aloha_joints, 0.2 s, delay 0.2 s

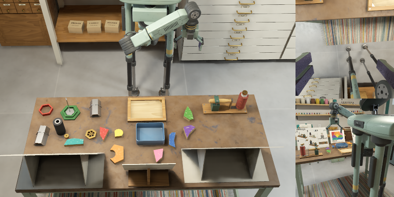R joints 22 117 -48 108 -47 115 -74, 458 217 288, 0 0 -100, 0 -100 0, 120. Torso joints 595. Base. Camera 1829 35 1551, -62 -2 -78, -3 100 1
[0.390, 2.044, -0.841, 1.884, -0.824, 2.009, -1.291, 1.00, 0.595, 0.000, 0.000, 0.000]

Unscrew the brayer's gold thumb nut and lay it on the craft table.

[0.391, 2.042, -0.842, 1.883, -0.825, 2.009, -1.293, 1.00, 0.595, 0.078, -0.004, -0.002]
